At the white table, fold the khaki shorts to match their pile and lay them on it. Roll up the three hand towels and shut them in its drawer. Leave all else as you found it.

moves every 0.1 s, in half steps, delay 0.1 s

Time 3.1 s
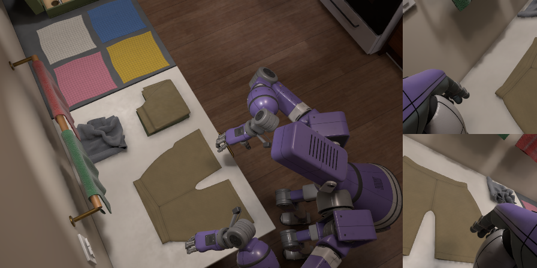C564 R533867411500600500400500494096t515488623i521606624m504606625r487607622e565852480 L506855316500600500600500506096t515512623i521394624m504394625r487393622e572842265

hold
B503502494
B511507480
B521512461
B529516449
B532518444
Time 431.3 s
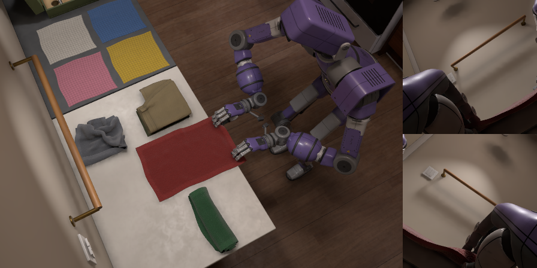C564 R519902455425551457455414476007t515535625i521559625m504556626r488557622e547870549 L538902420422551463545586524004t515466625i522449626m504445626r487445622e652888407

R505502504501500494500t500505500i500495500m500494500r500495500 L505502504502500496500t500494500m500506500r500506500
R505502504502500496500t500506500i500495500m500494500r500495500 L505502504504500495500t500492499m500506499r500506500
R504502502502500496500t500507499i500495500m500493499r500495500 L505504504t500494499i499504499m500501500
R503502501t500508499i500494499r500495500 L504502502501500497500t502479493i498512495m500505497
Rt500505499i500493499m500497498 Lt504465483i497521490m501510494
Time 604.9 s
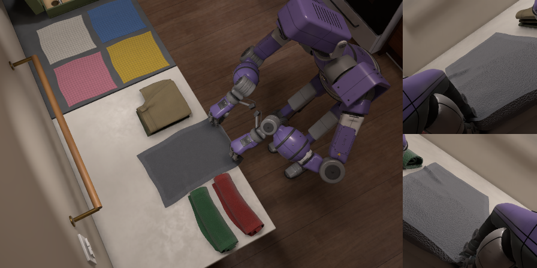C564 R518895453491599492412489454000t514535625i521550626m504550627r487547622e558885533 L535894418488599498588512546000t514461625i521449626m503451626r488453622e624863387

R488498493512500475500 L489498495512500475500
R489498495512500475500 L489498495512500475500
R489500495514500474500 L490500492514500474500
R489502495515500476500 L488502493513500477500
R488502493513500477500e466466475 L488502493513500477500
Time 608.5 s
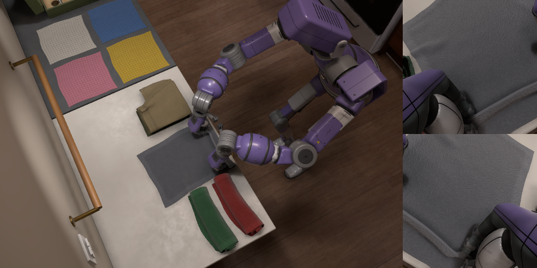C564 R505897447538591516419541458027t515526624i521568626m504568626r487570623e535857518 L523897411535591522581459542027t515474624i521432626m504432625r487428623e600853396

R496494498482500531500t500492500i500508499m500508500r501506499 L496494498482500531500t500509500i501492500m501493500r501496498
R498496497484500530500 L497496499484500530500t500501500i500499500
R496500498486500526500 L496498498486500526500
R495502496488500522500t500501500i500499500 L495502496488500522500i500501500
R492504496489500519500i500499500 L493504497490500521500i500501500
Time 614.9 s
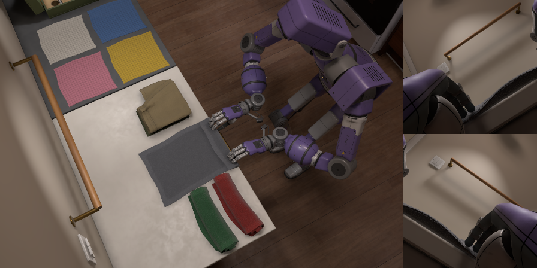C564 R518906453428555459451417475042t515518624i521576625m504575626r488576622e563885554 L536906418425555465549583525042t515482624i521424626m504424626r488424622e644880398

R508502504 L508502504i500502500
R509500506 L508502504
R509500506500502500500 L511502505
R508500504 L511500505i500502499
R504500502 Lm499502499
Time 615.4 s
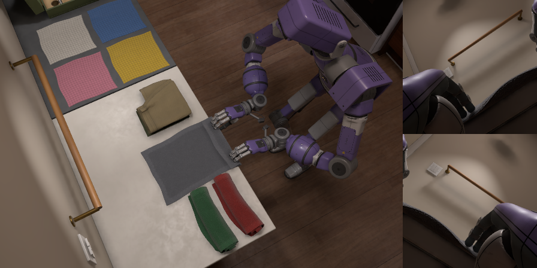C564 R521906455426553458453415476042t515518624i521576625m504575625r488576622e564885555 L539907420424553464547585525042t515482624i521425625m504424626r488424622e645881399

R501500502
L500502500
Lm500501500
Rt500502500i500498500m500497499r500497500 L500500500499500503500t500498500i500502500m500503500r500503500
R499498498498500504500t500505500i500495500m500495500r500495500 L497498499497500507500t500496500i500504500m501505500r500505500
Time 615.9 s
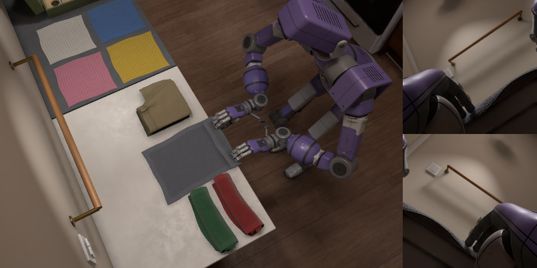C564 R521906455426553458453415476040t515519624i521575625m504574625r488574622e564885555 L539906420423552463546585524040t515481624i521426625m504426625r488426622e645881399

R496498498494500509500r500495500 L496498498496500508500t500496500r500505500
R496498498493500512500t500504500i500495500m500496500r500495500e493500493 L496498498495500511500t500496500i500504500m500505500r500505500
R496496498495500511500t500504500i500495500m500495500r500495500 L496498498495500511500t500496500i500503500m500505500r500505500
R496496498495500511500i500495500m500495500r500495500 L496496498495500511500i500503500m500505500r500505500
R498496497495498511500t500504500i500495500m500495500r500495500 L496494498495500511500t500497500i500503500m500505500r500505500
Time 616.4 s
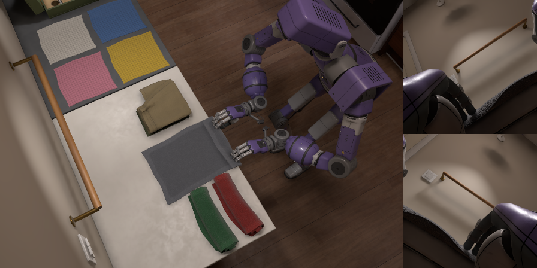C564 R520905454422544455461410480027t515525624i521568625m504567625r488567622e563886554 L538905419419544461539590520029t515476624i521431625m504432625r488432622e644882400

R499496498t500504500i500495500m500495500r500495500 L497496499t500496500i500503500m500505500r500505500
R500496500500500500500t500504500i500495500m500495500r500495500 L498496501i500503500m500505500r500505500
R500494500t500504500i500495500m500495500r500495500 L500494500501500497500t500496500i500503500m500505500r500505500
R500494500501500497500t500504500i500495500m500495500r500495500 L502494499t500496500i500503500m500505500r500506500
R501496502501500497500t500504500i500494500m500495500r500495500 L502496499t500496500i500503500m500506499r500506500
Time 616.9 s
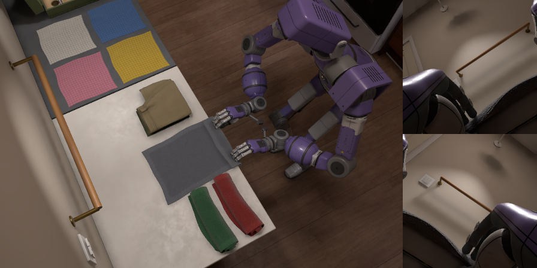C564 R520904454421542455463409480015t515530624i521560626m504560625r488560622e563885554 L538904419418542461537591519018t515470624i521435625m504439626r487440622e644882400

R501496502t500504500i500494500m500495500r500494500 L501496502502500499500t500496500i500503500m500506499r500506500
R500496500502500499500t500504500i500494500m500494500r500494500 L501496502502500496500t500496500i500503500m500506499r500506500
R500496500502500496500t500505500i500493499m500494499r500494499 L500496500t500496500i500504500m500505500r500506499
R500496500503500493500t500505500i500493499m500493499r500494499 L500496500503500493500t499495500m500506500r500507499
R501496502505500489500t500506500i500493499m500493499r500494500 L500496500505500489500t499494500i500504500m500507499r500507499
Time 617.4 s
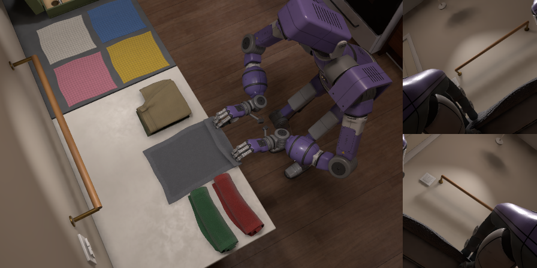C564 R520903454423545455460411479004t515535625i521553626m504554626r488552622e563885554 L538903419419545462540589521010t515467625i521440625m504444627r487448622e645881399

R501496502507500488500t500507499i500493498m500493499r500495500 L500496500507500488500t500493499i500504500m500508498
R501496502507500488500t500509497i499494498m500496498 L500496500507500488500t500493499i500505500m501508498
R500498500504500492500t502522493i498488496m501492496 Lt500497499i500505500m501503498
Rt503533487i498483493m501489494 Li500506500
Rt504535485i498481491m501488494 Li500507499
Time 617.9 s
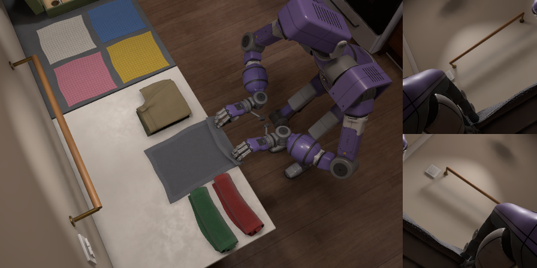C564 R520902455427553458453415475001t515535626i520550626m503552627r487548622e562884556 L538902419423553464547585524005t515465625i521444627m504446626r487452622e646880398

Li500508498
Li500508498
Lt501490497i499507498m500504498
Lt502479493i498512495m500507497
L500502500502500499500t503469487i497517492m501510495
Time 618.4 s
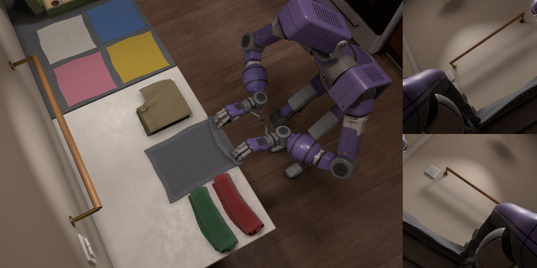C564 R520902455426553457453415475000t516536625i522550626m501550626r488547622e562884556 L538902419423552464547585524002t515464625i522447626m504448626r487452622e646880398

Lt504470486i498519491
Lt504471487
hold
hold
R499498498501500494500 L499498498502500496500m500510495
R496496498505500489500 L499496498505500489500
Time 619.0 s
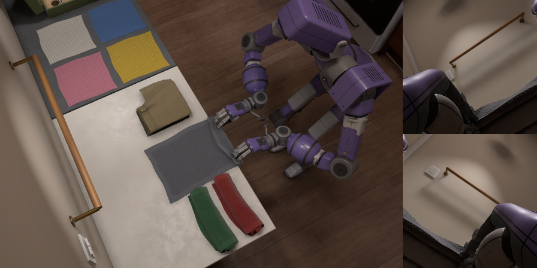C564 R520902455427554458452416475000t516536625i522550626m501550626r488547622e562884556 L538902420424554464548584525000t514462624i520446626m504448626r487452622e646880398

R494492499509500484500 L498492497509500484500
R493490497511502481500 L495488496511498481500
R493488497512502478500 L494486494512498478500e486482483
R492486496512500475500 L494486494512500475500
R492488496512500475500 L493488497512500475500
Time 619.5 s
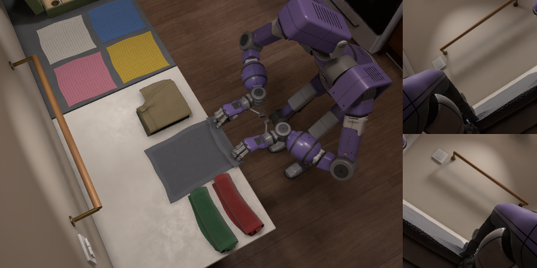C564 R519900454439570464437429468000t516536625i522550626m502549626r488547622e559882555 L538900419435570470562571533000t514462624i520446626m504448626r487453622e643877394

R492488496512500475500 L493488497513500477500t504471487
R493488497512500475500e472482487 L493488497513500477500
R493490497513500477500e470480484 L492488496512500475500
R492492496513500477500 L492492496512500475500
R492494496512500475500 L492494496513500477500
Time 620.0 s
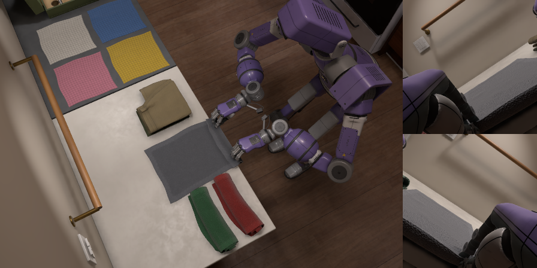C564 R518897453458587474422451460000t516537625i522550626m502548625r488547622e552878552 L536897418455587480577549540000t514462624i520447626m504448625r487453621e637872391

R492494496514500474500 L492494496515500476500
R492494496514500474500 L492494496514500474500
R492494496512500475500 L492496496512500475500e467478491
R491494497512500475500 L492496496512500475500e467476491
R492496496513500477500 L492496496513500477500
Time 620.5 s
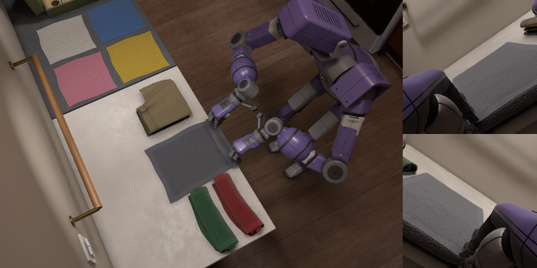C564 R516896453478596484414473456000t516537625i522550626m502548625r488547622e546874546 L535897418474596490585528545000t514462624i520447626m504448625r487453621e629867389

R491496494515500476500 L491494494515500476500
R489496495514500474500 L491496494514500474500
R491498497512500475500 L491496497512500475500
R491498497513500477500 L491498497512500475500
R491498494513500477500e480480470 L491498494513500477500
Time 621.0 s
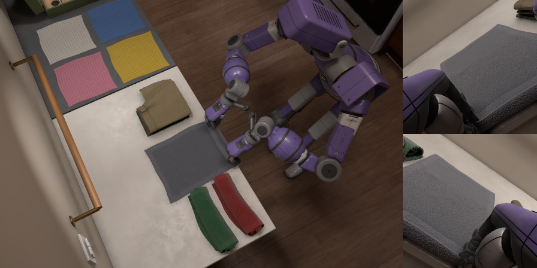C564 R515896452501600496411499454000t516536625i522550626m502548625r488547622e542870538 L534896417497600502589501546000t514462624i520447626m504448625r487453621e621863389

R491498494512500475500 L491498494513500477500
R489500495512500475500 L489500495512500475500
R489500495513500477500 L489500495512500475500
R489500495514500474500 L489500495514500474500
R489500495515500473500 L488502493515500473500
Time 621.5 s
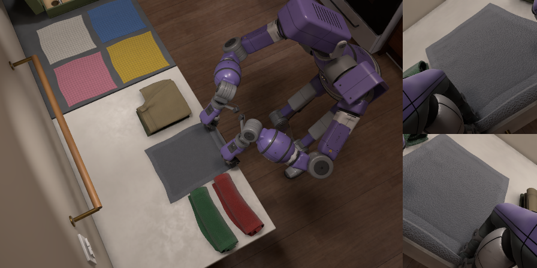C564 R513896451527596510415528456000t516536625i522550626m502547625r488547622e538865529 L532896416523596516585472544000t514462624i520447626m504449625r487453621e611860391

R489502495515500473500 L488502493515500473500
R488502493514500474500 L490502492514500474500
R488502493514500474500 L490502492513500472500
R488502493514500474500 L488502493513500472500
R487504494512500475500 L487502494512500475500
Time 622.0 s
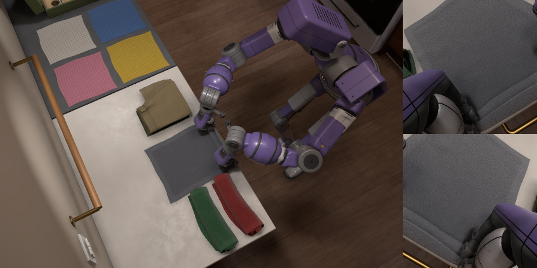C564 R511896450548586521424552461000t516537625i522550626m502547625r488547622e536858517 L530896415544586527576448540000t514462625i520447626m504449625r487453621e600855397

R488502493512500478500e492462462 L487504494511500481500
R487502492509500482500e491456465 L487504492509500482500
R482502491507500486500 L484504491509500484500
R480504492507500488500 L482502491507500488500
R482504491506500491500 L482504491504500492500
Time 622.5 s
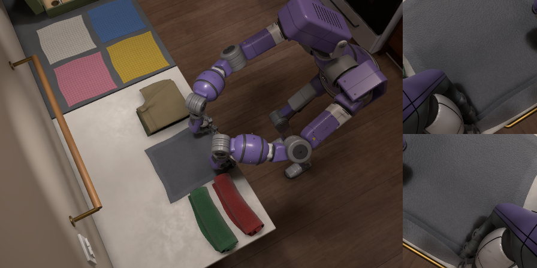C564 R508896448561574527434567465000t516537625i522550626m502548625r488547622e535848506 L526896413558574534566433534000t514462625i520447626m504449625r487453621e589848404

R483504492504500495500 L482502491501500494500
R487502494 L486502493501500497500
R491502497502500499500 L491500494501500497500
hold
R497500499
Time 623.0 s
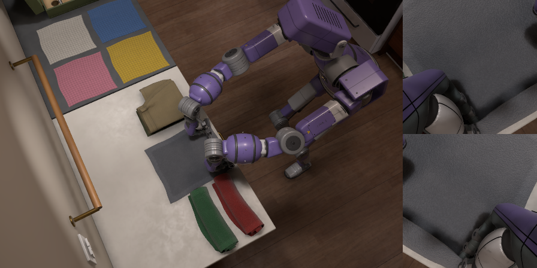C564 R505897447564571529437570467000t516537625i522550626m502548625r488547622e537843499 L523896411560572535564430533000t514462625i520447626m504449625r487453621e584844409

L500502500
hold
R499500498499500503500i497482492 L500500500499500503500t504471487m501508496
R499498498493500514500t501521491i498491496m502499498r500505500 L499498498493500514500t503482492i500509496m500500498r500493501
R500496500486500526500t500499498i499510500m501515501r497519502 L499496498486500526500t501503498i501490500m500486500r499482502
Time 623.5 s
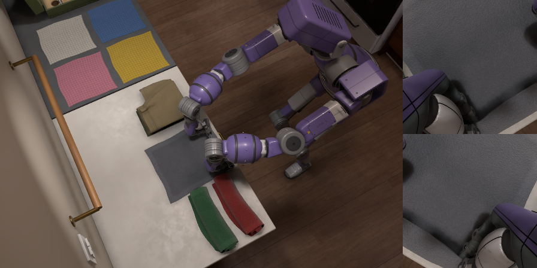C564 R504897446560575528433566465000t516536625i522550625m502548625r488548622e536845502 L523897411557575533567434535000t514462624i520447626m504448625r487452622e586846407

R498496501484500530500t499484499i499522501m500524501r499525502 L499494498484498530500t501518500i501481500m500479501r499473502e551528451
R497496499484500530500t500480500i499523500m501520500r500522499 L497494499484498530500t500522501i501481499m501482500r500483500
R496496498482500531500t500482500i500519498m501516499r502512498 L496498498482500531500i500485499m500487500r501492498
R496494498482500531500t500493500i500508499m501507500 L496496498483500533500t500507500i500493500m500494500r501495498
R496494498482500531500i500502499 L496494498485500532500t500501500i500498500
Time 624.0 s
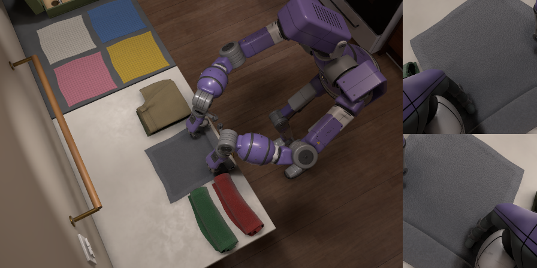C564 R502896445532594513417534457043t515518624i521576625m504575625r488575621e534855518 L521896410529594519583466544043t515482624i521424625m504424625r487426621e599853396

R495496496484500530500r500501500e500516543 L496494498484500530500
R494500494486500526500i500499500 L493498497486500526500
R492502496488500522500 L491504497488502522500
R489504495487500521500 L489506495490500521500
R489504495487500521500 L489504495490500521500
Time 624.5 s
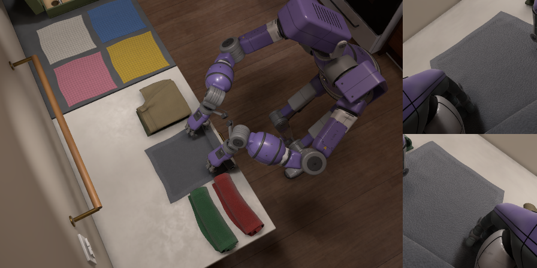C564 R499896444511599502412511454042t515518624i521575625m504576626r488576621e535859526 L518896409508599508588489546042t515482624i521425625m504424625r487424621e607857393

R491504497490500521500 L491504494488500522500
R492504496490500521500 L491504494488500522500
R491504494488500522500 L492504496488500522500
R491502497489500519500 L492502496489500519500
R496502498493500512500 L494502499493500512500
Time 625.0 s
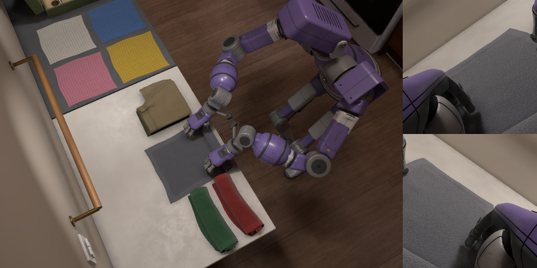C564 R496897442492599492412489454042t515518624i521575625m504576626r488576621e537864531 L515897407488599498588512546042t515482624i521425625m504424625r487424621e613861392

R499502498 L497500499
hold
R500502500500500500500
R500500500
R500496500 L500498500
R501490502498500501500 L503492501498500501500
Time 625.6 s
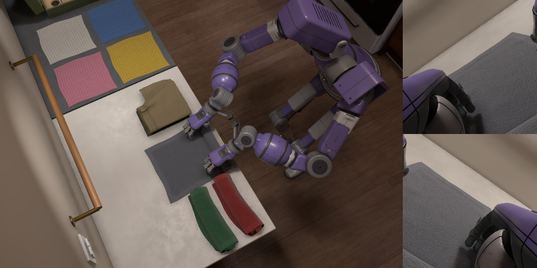C564 R496896442490599490412486454042t515518624i521575625m504576626r488576621e537864532 L515896407486599496588514546042t515482624i521425625m504424625r487424621e613862392

R504486502499500503500 L503486501498500504500
R504486502499500503500 L503484501
R503484501498500504500 L504484502499500503500
R501484502 L504484502
R502488503 L503488501498500501500e501492494
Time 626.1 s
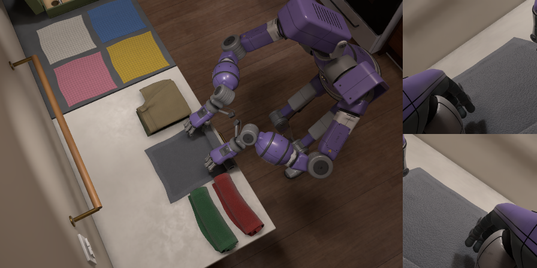C564 R497893442487599489413483454042t515518624i521575625m504576626r488576621e537864533 L515893407484599495587517546042t515482624i521425625m504424625r487424621e614861391

Le499492496
hold
hold
hold
R507500503 L505500504
R513500506 L513500508502500499500
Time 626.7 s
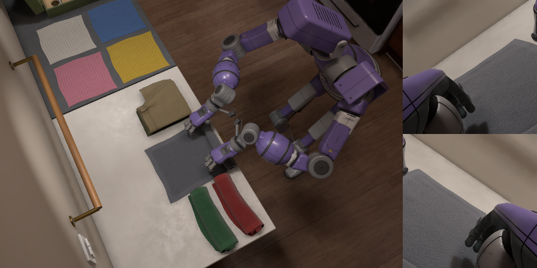C564 R497892443487599489413483454042t515518624i521575625m504576626r488576621e537863533 L516892407483598495587517546042t515482624i521425625m504424625r487424621e614860390

R518500509501500497500 L519500511
R522500512502500496500 L525500512502500496500
R526500514502500496500e499498513 L526500514
R529500514502500496500 L526500514502500496500
R527500515 L526502514502500496500
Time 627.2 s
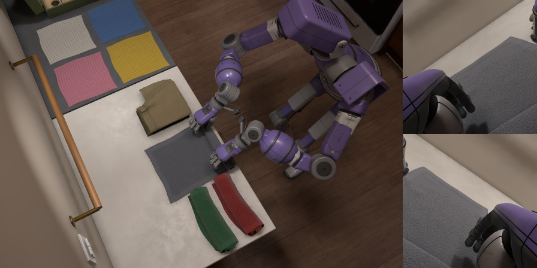C564 R504892446490599490412486454042t515518624i521575625m504576626r488576621e537864536 L522892411486599497588514546042t515482624i521425625m504424625r487424621e617861389

R525500512502500496500 L526500514502500496500
R523500513502500496500 L525500512502500496500
R523502513502500496500 L524502510
R523506513502500496500 L523506513502500496500
R522510512 L522510514
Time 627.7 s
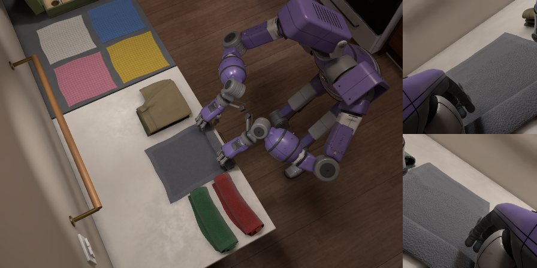C564 R511892450493599492412490454042t515518624i521575625m504576626r488576621e538865539 L529893414489599498588511546042t515482624i521425625m504424625r487424621e620862388

R517518508 L517518510501500497500
R511524505502500499500 L511524505e509502499
R506524501 L504524502
R503522501 L502520499
R500518500 L500518500
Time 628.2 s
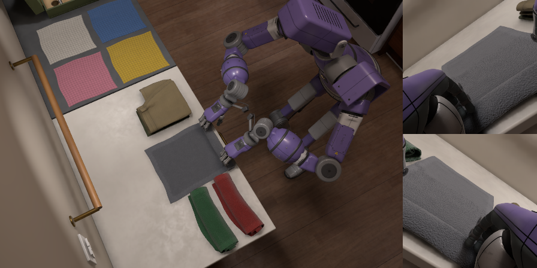C564 R513898451493600493412491454042t515518624i521575625m504575626r488576621e541868540 L532898416490599498588510546042t515482624i521424625m504424625r487424621e623864388

R500512500 L500512500m500501500
L500510500
Rm500501500
Li500501500
Lr500499501
R498506501500500500500i501500501 L502506499500500500500
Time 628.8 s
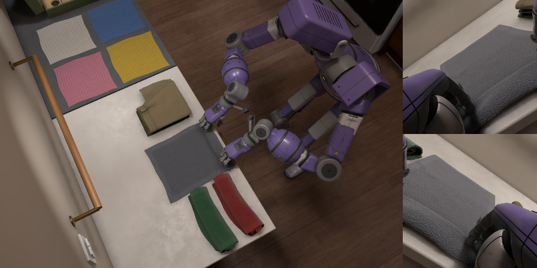C564 R513899451493599492412490454042t515518624i521575625m504575625r488576621e541868541 L532899416489599498588511546042t515482624i521424625m504425625r487424622e623864389

R505510504493500512500 L507510503493500512500
R512514507488500525500e516518530 L513514506487500523500
R516516509484500530500e522522536 L518516509484500530500
R516516509483500533500e529526536 L518518509483500533500
R514516510483500533500i500498499e531526532 L516516509483500533500
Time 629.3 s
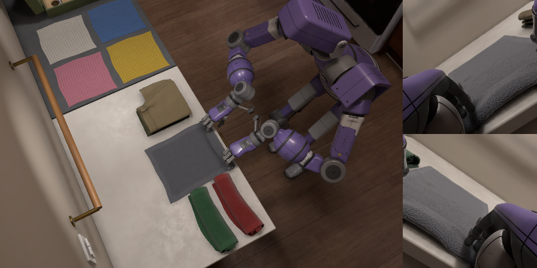C564 R515901452472594481416466456044t515518624i522577626m504577625r488576622e546873547 L534901417468594487583534544043t515482624i521424625m504424625r487423622e632869389

R516516509483500533500e533526528 L514516507483500533500
R514516507482500534500i499498499m500498500e535526527 L514518507483500533500i499502500r501501499
R513516508481500532500e534524523 L514516507483500533500r501502499
R513516508483502533500i499498500e534524518 L512516507482500534500m500502500
R512516507483502533500m500497499e532522512 L512516507482500534500
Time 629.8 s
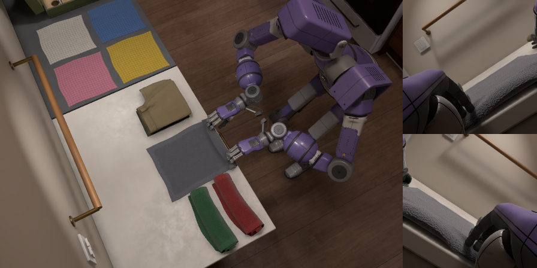C564 R518903453445577468431436465043t515518624i521576625m504577626r487576622e554879554 L536903418442577473568564536043t515482624i520424625m504423626r488424621e642876394

R511516505482500534500 L512516507483500533500i500502500
R511514505482500531500 L511516505484500530500m500503499r499502500
R511512505486500526500 L509514506486500526500i501502500e507516517
R511512505490500521500 L510510508488500522500
R511508505493500512500m500497500 L512508507
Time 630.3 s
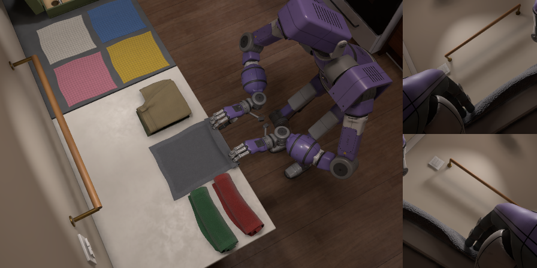C564 R520905454427554458452416475043t515518624i521575625m504576625r487576622e561884554 L538905419424554464547584525042t515482624i521424626m504424625r487425621e646881399

R511504505i501499500r500499500 L512506507498500504500
hold
R502502503500500500500
Rm500497499 L500502500r500501500
Rr500499500 Lr501500500
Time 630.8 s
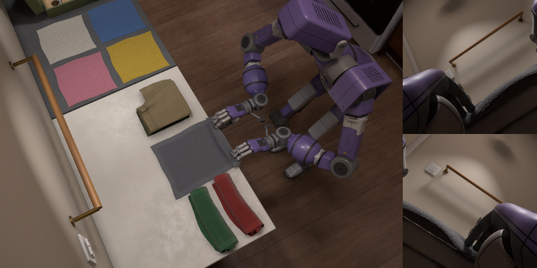C564 R521905455427553458452415476042t515518624i521575626m504575625r488576622e562884555 L539905420423553464547585524042t515482624i521424626m504424625r487425622e646881399

R500502500501500502500t500503500i500496500m500495500r500497500 Lt500497500i500505500m500504500r500503500
R497502499499500506500t500505500i500494500m500495500r500495500 L499502498498500504500t500495500i500506500m500505500r500505500
R496500498496500508500t500505500m500495500r500495500 L497500499496500508500t500495500i500506500m500505500
R496500498494500509500t500505500i500494500m500494500r500495500 L496500498495500511500t500495500i500507500m500506500r500505500
R496500498495500511500t500504500i500494500m500494500r500495500 L496500498495500511500t500496500i500508500m500506500r500505500
R496498498495500511500t500504500i500493500m500494500r500494500 L496498498495500511500t500496500i500508499m500506500r500505500
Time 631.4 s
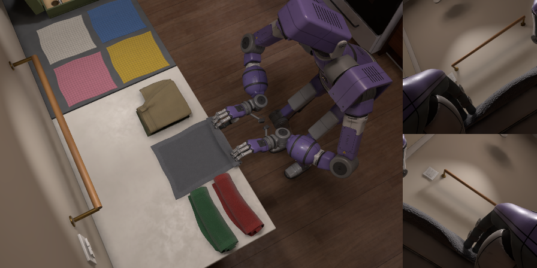C564 R520905455423547456458412479031t515524624i521570626m504570626r487571622e562885554 L539905419420546462541589521031t515476624i521430626m504429626r487430622e646882400

R496498498495500511500t500504500i500493499m500493499r500494500 L496498498495500511500t500496500i500509499m500506499r500505500
R496496498t500504500i500492499m500493499r500494500 L497498499t500496500i500509499m500506499r500506500
R499496498t500505500i500493499m500494499r500494499 L500496500500500500500t500495500m500506500r500506500
R500496500501500497500t500505500i499494500m500494500r500494499 L500496500t500496500i499508499m500505500r500506500
R500498500t500505500i499494500m500494500r500494500 L500498500501500497500t500496500i499508499m500506500r500506499
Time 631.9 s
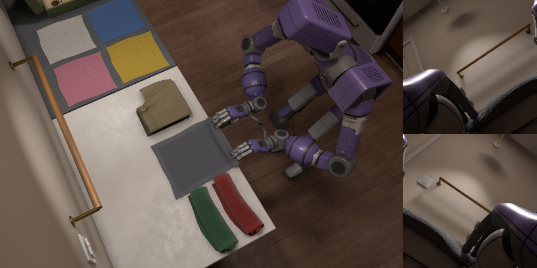C564 R520903454421541455463409481017t515530625i522562626m504563626r487563622e562885553 L538903419418541461537591519018t515470625i522438626m504436626r487437622e645883401

R500498500501500497500t500505500i500494500m500494500r500495500 L500498500t500495500i500508499m500507499r500507499
R500496500501500497500t500506500i500492499m500492499r500494500 L502496499502500496500t500494500i500504499m500507499r500506499
R498496501502500496500t500507500i500491499m500492499r500493499 Lt500492499m500507499r500506500
R498498501502500496500t500504499i500491498m500496498r500493499 L501498502502500496500t500497499m500507499r500506500
R500498500503500493500t500510497m500494497r500491499 L501496502503500493500m500507499r500506500
